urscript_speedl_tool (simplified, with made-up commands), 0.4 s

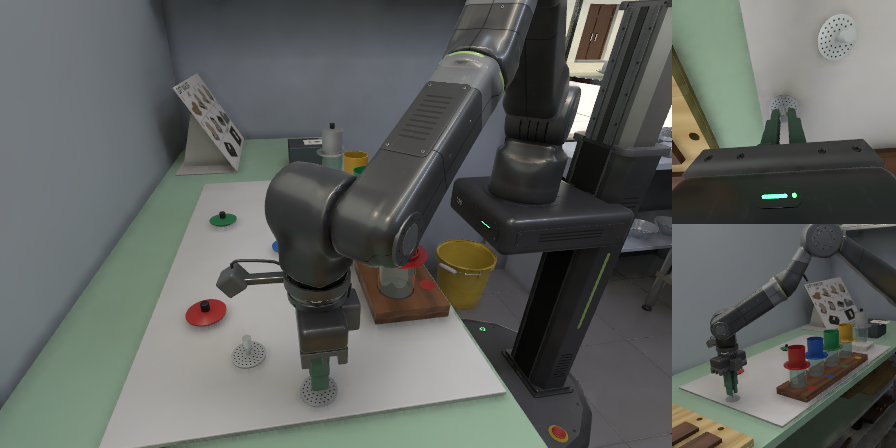R -18 369 316, 0 100 0, -17 0 99, 11. Base. Camera 409, 0 46 89, 100 -1 0

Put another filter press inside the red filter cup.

speedl(in_tool([-0.029, 0.032, -0.145, 0.00, 0.00, 0.00]), a=5)
rq_move(253)
set_base([0.000, 0.000, 0.000])
